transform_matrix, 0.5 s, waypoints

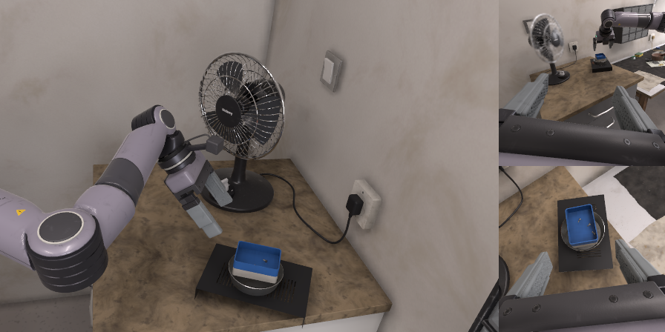R 380 -591 175, 21 -61 -77, -94 -34 1, 94. L 332 25 270, 28 -96 -7, -92 -25 -31, 94. Camera -234 -912 692, 79 35 -50, 47 -87 13
right matrix: 0.267 -0.940 0.213 0.380 -0.719 -0.341 -0.605 -0.591 0.642 0.008 -0.767 0.175; gripper: 0.094
left matrix: -0.276 -0.919 0.282 0.332 -0.151 -0.249 -0.957 0.025 0.949 -0.307 -0.070 0.270; gripper: 0.094

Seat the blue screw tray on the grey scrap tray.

done
